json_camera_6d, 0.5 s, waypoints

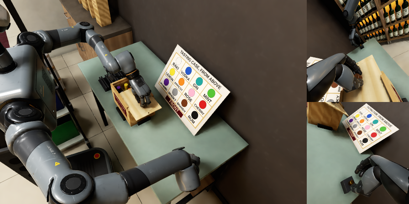R 139 290 850, 2 64 77, 40 -71 58, 32, tips 17 23 124, 26 71 124, 6 71 125, -13 40 66. L -60 3 969, 2 65 76, -70 -53 47, 12, tips 17 -32 123, 25 -58 124, 6 -62 124, -14 -43 56. Base. Camera 911, -1 -64 -77
{"right": {"position": [0.139, 0.290, 0.850], "rotation": [-0.917, -0.297, 0.265, 0.398, -0.711, 0.579], "gripper": 0.032, "thumb": [0.017, 0.023, 0.124], "index": [0.026, 0.071, 0.124], "middle": [0.006, 0.071, 0.125], "ring": [-0.013, 0.040, 0.066]}, "left": {"position": [-0.060, 0.003, 0.969], "rotation": [-0.714, 0.544, -0.440, -0.700, -0.534, 0.475], "gripper": 0.012, "thumb": [0.017, -0.032, 0.123], "index": [0.025, -0.058, 0.124], "middle": [0.006, -0.062, 0.124], "ring": [-0.014, -0.043, 0.056]}, "base": [0.000, 0.000, 0.000]}

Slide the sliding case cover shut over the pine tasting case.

{"right": {"position": [0.139, 0.290, 0.851], "rotation": [-0.919, -0.294, 0.263, 0.394, -0.715, 0.578], "gripper": 0.032, "thumb": [0.017, 0.023, 0.124], "index": [0.025, 0.071, 0.124], "middle": [0.006, 0.071, 0.125], "ring": [-0.013, 0.040, 0.066]}, "left": {"position": [-0.092, -0.037, 1.002], "rotation": [-0.714, 0.544, -0.440, -0.700, -0.542, 0.465], "gripper": 0.000, "thumb": [0.019, -0.051, 0.116], "index": [0.025, -0.053, 0.123], "middle": [0.006, -0.049, 0.118], "ring": [-0.013, -0.042, 0.057]}, "base": [0.000, 0.000, 0.000]}
